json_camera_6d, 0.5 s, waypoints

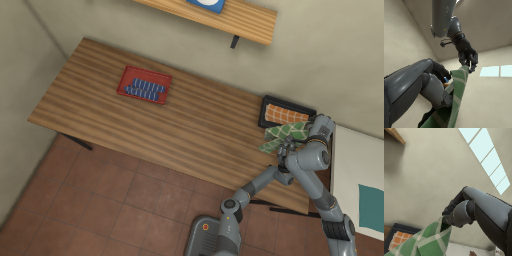R 483 -27 772, 25 -17 95, 53 -80 -28, 0, tips 16 36 125, 24 49 124, 6 48 125, -14 42 56. L 464 62 880, 22 -97 -9, 66 8 74, 45, tips 17 -16 124, 26 -78 125, 6 -78 125, -13 -41 67. Base. Camera 1146, 11 -33 -94
{"right": {"position": [0.483, -0.027, 0.772], "rotation": [-0.807, -0.580, 0.107, 0.534, -0.796, -0.285], "gripper": 0.000, "thumb": [0.016, 0.036, 0.125], "index": [0.024, 0.049, 0.124], "middle": [0.006, 0.048, 0.125], "ring": [-0.014, 0.042, 0.056]}, "left": {"position": [0.464, 0.062, 0.880], "rotation": [0.717, 0.217, -0.662, 0.663, 0.081, 0.744], "gripper": 0.045, "thumb": [0.017, -0.016, 0.124], "index": [0.026, -0.078, 0.125], "middle": [0.006, -0.078, 0.125], "ring": [-0.013, -0.041, 0.067]}, "base": [0.000, 0.000, 0.000]}

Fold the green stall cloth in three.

{"right": {"position": [0.483, -0.027, 0.771], "rotation": [-0.807, -0.580, 0.107, 0.534, -0.796, -0.285], "gripper": 0.000, "thumb": [0.018, 0.052, 0.120], "index": [0.023, 0.043, 0.122], "middle": [0.006, 0.043, 0.123], "ring": [-0.013, 0.042, 0.056]}, "left": {"position": [0.467, 0.063, 0.882], "rotation": [0.717, 0.217, -0.662, 0.663, 0.080, 0.744], "gripper": 0.029, "thumb": [0.017, -0.025, 0.124], "index": [0.025, -0.068, 0.125], "middle": [0.006, -0.069, 0.124], "ring": [-0.013, -0.041, 0.067]}, "base": [0.000, 0.000, 0.000]}
